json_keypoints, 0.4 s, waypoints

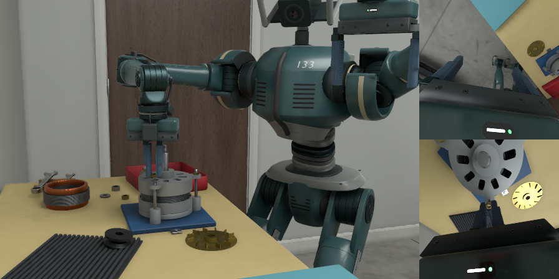R 491 -120 137, 0 0 -100, -56 83 0, 12. L 455 352 356, 0 0 -100, 0 -100 0, 110. Base. Camera 1206 612 381, -77 -61 -17, -62 78 1
{"right": {"points": [490.5, -120.2, 256.6, 499.9, -133.3, 136.6, 481.8, -106.9, 136.6]}, "left": {"points": [455.2, 352.2, 476.1, 455.3, 287.2, 356.2, 455.1, 417.2, 356.1]}, "base": [0.0, 0.0, 0.000]}

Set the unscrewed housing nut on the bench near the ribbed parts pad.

{"right": {"points": [500.5, -103.0, 277.1, 500.8, -113.1, 157.2, 501.0, -93.1, 157.1]}, "left": {"points": [455.2, 352.2, 476.7, 455.2, 287.1, 356.7, 455.0, 417.1, 356.7]}, "base": [-0.4, 0.3, 0.000]}
